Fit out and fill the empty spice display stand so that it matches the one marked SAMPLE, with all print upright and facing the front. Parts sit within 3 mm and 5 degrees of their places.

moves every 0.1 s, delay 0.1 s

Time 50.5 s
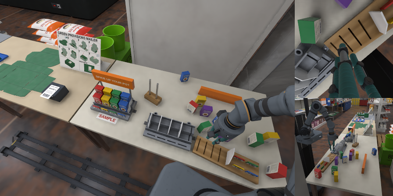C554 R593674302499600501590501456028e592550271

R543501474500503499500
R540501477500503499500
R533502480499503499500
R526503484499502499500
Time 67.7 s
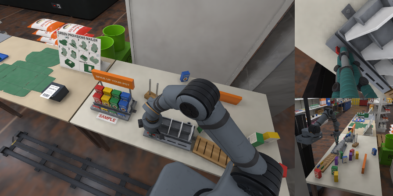C554 R508694322500600500535500594010e534573298

hold
hold
hold
hold
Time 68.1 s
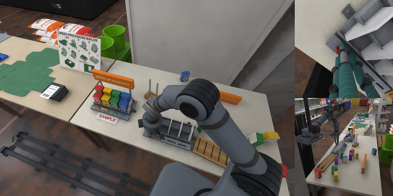C554 R508694322500600500535500594024e534573298

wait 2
R500492500
R500483500
R502480499
R506482498500500500504
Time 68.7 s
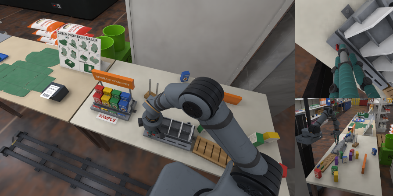C554 R508688322499600500535500594024e536569296

R513489495
R522496492
R533500487500501500500
R543500483500502500500
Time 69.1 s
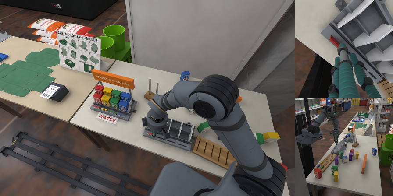C554 R517685318499600500535500593028e543565292

R550500480499502499500
R552499480499502499500
R552500480499502500500
R552500479500502500500
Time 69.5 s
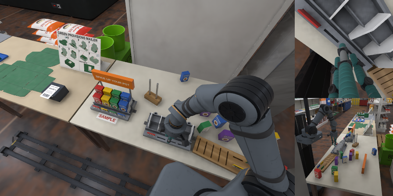C554 R539685309499600500538500592028e556560287

R553501479500502499500
R553501479499502499500
R552501480499503499500e532496487
R552501480e534499481
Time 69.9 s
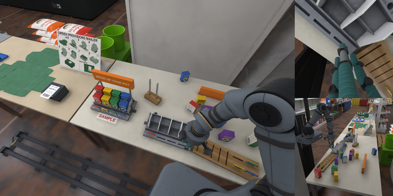C554 R561686300499600500541500591028e570557281

R553501479500502499500e535501478
R552501479500502500500e536501477
R552501480499502500500e536500477
R552501480499502499500e533501477
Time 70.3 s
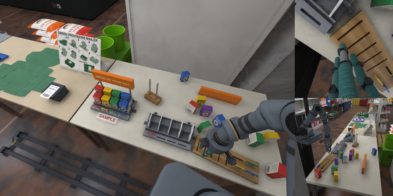C554 R584686290499600500544500590028e586557271

R553501480500502499500e534502480
R553501480500502499500e534502482
R551502481500502499500e532502482
R549501482500502499500e531502483
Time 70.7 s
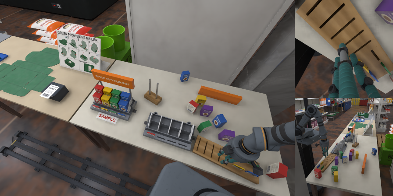C554 R605687281499600500547500588028e600557262

R542502483
R534503487500501498500
R523504492499501498500
R514504495499501499500
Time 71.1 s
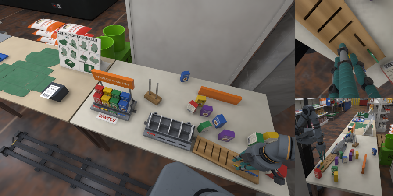C554 R620688275500600500548500588028e610559257

R507502498
hold
hold
hold
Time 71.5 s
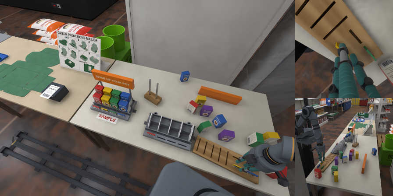C554 R622688274500600500549500587028e611560257

hold
hold
R499507500
R499514500
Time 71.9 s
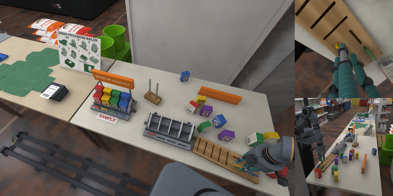C554 R622689274500600500549500587028e611560258

R500517501
R500514500500500500480
R500508500
R500503500
